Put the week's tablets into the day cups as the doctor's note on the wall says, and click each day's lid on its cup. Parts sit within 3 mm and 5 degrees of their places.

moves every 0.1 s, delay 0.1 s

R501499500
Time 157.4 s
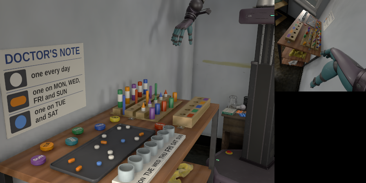C514 R568528623500600500427500431096t515488623i521606624m504606625r487607622l472604602e626402670

B501501499
B502504497
R501500499 B505509494
B508514490
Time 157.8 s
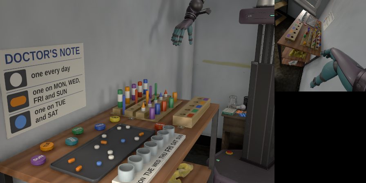C514 R568527623500600500427500432096t515488623i521606624m504606625r487607622l472604602e627402668

B511519487
B514523484
B516527481
B519531477
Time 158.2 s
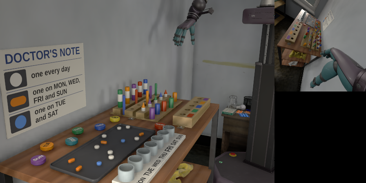C514 R570528618500600500424500435096t515488623i521606624m504606625r487607622l472604602e630402663

B521535474
B523539472
B525543470
B528546467
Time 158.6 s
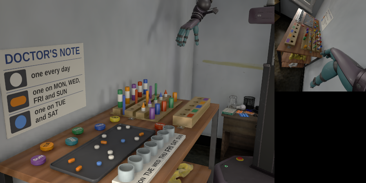C514 R574528608500600500419500442096t515488623i521606624m504606625r487607622l472604602e638402647

B530549464
B532552462
B534554461
B535557459
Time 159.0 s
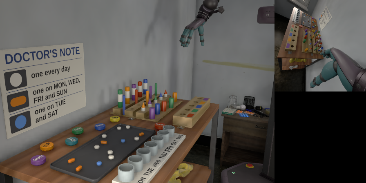C514 R577528595500600500413500451096t515488623i521606624m504606625r487607622l472604602e645402627

B537559457
B538561455
B539562454
B539564453
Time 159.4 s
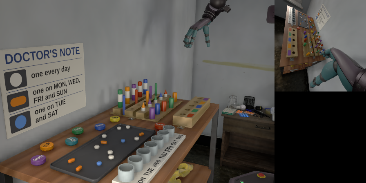C514 R579528582500600500408500461096t515488623i521606624m504606625r487607622l472604602e649402609

B540565453
B541566452
B542566452
B542566452
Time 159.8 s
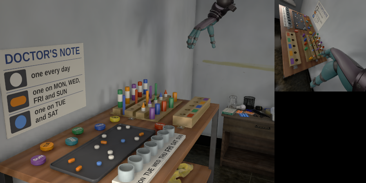C514 R579528565500600500403500474096t515488623i521606624m504606625r487607622l472604602e652402582

B541565452
B541565452
B540564453
B539563454
